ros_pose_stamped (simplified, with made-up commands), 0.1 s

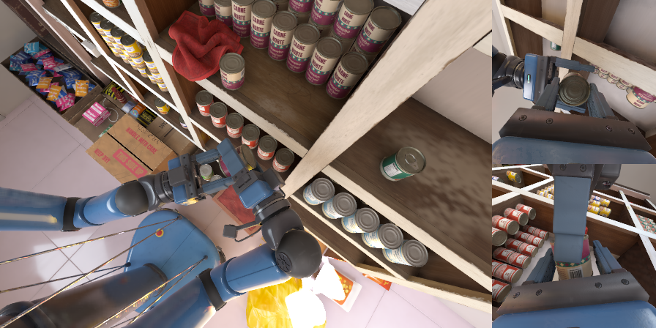R 501 -139 1258, 38 91 -16, -37 30 88, 70. L 472 -146 1249, 79 -57 23, 59 81 -3, 53. Camera 382 -252 1698, 24 17 -95, 62 -79 1
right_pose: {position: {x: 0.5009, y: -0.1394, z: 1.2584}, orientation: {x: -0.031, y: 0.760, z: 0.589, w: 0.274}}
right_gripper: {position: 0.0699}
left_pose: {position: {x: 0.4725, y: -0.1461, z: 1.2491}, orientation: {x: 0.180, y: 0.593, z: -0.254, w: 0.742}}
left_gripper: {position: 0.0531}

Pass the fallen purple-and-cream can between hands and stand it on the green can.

right_pose: {position: {x: 0.5004, y: -0.1395, z: 1.2587}, orientation: {x: -0.031, y: 0.760, z: 0.588, w: 0.274}}
right_gripper: {position: 0.0426}
left_pose: {position: {x: 0.4723, y: -0.1463, z: 1.2494}, orientation: {x: 0.180, y: 0.593, z: -0.254, w: 0.743}}
left_gripper: {position: 0.0430}
